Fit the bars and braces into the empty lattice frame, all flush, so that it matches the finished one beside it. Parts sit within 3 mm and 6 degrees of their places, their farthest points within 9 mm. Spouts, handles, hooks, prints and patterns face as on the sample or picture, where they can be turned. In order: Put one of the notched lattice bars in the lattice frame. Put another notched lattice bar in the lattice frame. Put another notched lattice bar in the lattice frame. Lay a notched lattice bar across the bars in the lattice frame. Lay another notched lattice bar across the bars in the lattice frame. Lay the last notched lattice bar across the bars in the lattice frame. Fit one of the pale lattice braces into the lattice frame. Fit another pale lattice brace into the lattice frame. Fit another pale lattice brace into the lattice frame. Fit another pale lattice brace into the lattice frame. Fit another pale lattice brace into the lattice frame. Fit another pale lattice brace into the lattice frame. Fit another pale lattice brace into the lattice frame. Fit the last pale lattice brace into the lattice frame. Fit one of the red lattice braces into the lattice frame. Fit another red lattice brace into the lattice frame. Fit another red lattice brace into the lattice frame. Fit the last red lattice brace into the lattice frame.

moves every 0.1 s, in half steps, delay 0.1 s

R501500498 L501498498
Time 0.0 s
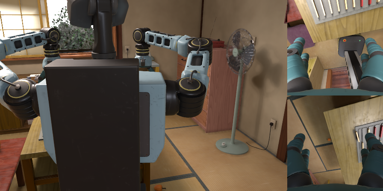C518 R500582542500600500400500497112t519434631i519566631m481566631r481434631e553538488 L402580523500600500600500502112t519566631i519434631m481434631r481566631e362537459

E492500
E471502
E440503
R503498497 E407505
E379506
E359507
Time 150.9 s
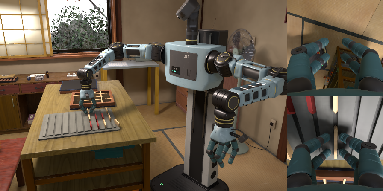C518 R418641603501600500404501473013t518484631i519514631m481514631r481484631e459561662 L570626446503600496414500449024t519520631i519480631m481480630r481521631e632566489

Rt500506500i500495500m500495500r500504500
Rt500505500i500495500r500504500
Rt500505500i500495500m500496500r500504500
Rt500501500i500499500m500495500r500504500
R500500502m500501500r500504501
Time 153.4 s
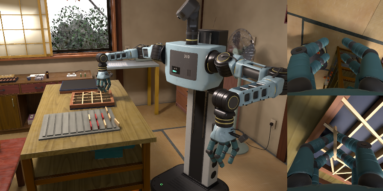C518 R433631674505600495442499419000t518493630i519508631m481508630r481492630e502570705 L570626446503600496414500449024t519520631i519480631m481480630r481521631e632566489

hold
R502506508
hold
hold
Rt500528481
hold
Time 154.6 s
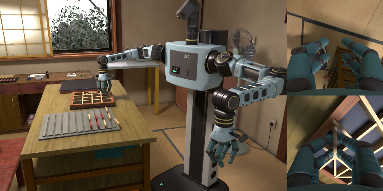C518 R434635677505600496446499416000t518493630i519508631m481508630r481492630e502570705 L570626446503600496414500449024t519520631i519480631m481480630r481521631e632566489

R502510498507500512500
R504510500507500512500
R504510500
hold
hold
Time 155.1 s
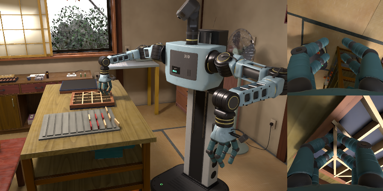C518 R434636676499600499446499416000t518493630i519508631m481508630r481492630e504571706 L570626446503600496414500449024t519520631i519480631m481480630r481521631e632566489

hold
R502502502t500522487i500465474m500467476r500532476
R502500502t500508497i500486494m500487494r500512494
R502496502t500499500i500501500m500501500r500499500
R502492502t500497500i500503500m500503500r500497500
R504480506502500498500t500496500i500505500m500505500r500496500
R506470510t500489500i500511499m500511500r500489500
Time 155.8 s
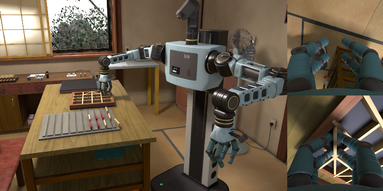C518 R434635677500600500446499416007t518489631i519512631m481511631r481489630e504570706 L569626446503600496414501449024t519520631i519480631m481480630r481521631e632566489

R511470517506502496500r500491500
R513478521508502496500t500494500i500506499m500506500
R511490521508502496500i500502500r500498500
R509500518
R507514512
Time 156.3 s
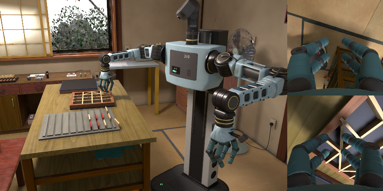C518 R436632680502600504445504417024t518480631i519520631m481520631r481480631e505570706 L569626446503600496414500449024t519520631i519480631m481480630r481521631e632566489

R504526506502500498500
R502534502e496506498
R502540502
R502534504
Rm500501501
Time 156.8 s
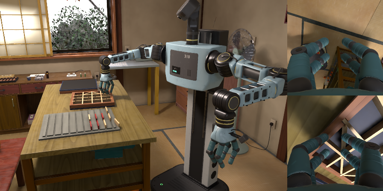C518 R436637681503600504445505417023t518480631i519519630m481519630r481480631e505570706 L570626446503600496414500449024t519520631i519480631m481480630r481521631e632566489

Ri500501501
Ri500502502
Rm500502502
Rm500503502
R502508504i500503502
R502502504
R500496504i500503502
R500494502m500503501
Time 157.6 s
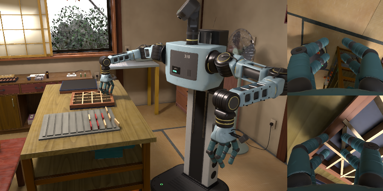C518 R436636681502600504445505417024t518480631i519520631m481520631r481480631e505570706 L570626446503600496414500449024t519520631i519480631m481480630r481521631e632566489

R500488496i500502501
R503484486500502500500m500500499
R506482464500508500500i500499499m500499499
R511484435498518500500
R512488409498526502500m500499500
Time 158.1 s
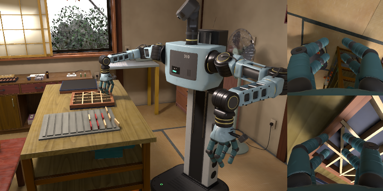C518 R437634677503600504443505418025t518480631i519521632m481521631r481480631e504570706 L570626446503600496414500449024t519520631i519480631m481480630r481521631e632566489

R515492389498530502500e461500486
R516494379498532502500
R518496373496532502500
R518498373496534502500
R518500371496534500500
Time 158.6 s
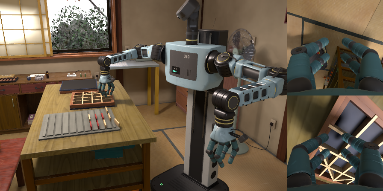C518 R439632654502600503426504432024t518480631i519520631m481520631r481480631e493568702 L569626446503600496414500449024t519520631i519480631m481480630r481521631e632566489

R518500371496534500500
R516500371496534502500
R518502373496534502500
R518506379496532502500
R517510391496532502500
